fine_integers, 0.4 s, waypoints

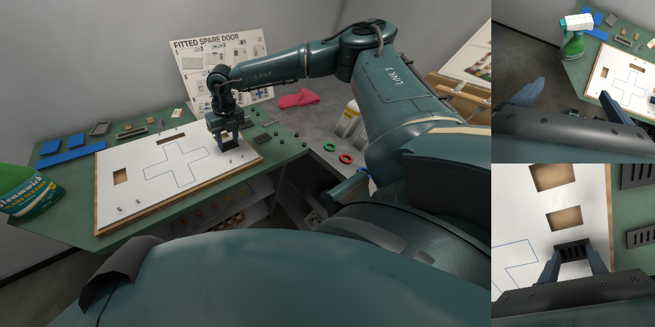R 492 -208 33, 0 0 -100, -1 -100 0, 47. L 394 302 310, 46 7 -88, 14 -99 -1, 105. Base. Head -31 49. Camera 93 -39 419, 56 -34 -76, -52 -86 0
49176,-20801,3300,31410,-214,38,4683,39401,30241,31011,-30040,-2039,-7474,10483,0,0,0,-5436,8635

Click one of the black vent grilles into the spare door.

49114,-21121,4600,31448,-213,-105,7683,39633,30187,30944,-30042,-2036,-7428,10483,15,1,4,-5434,8635
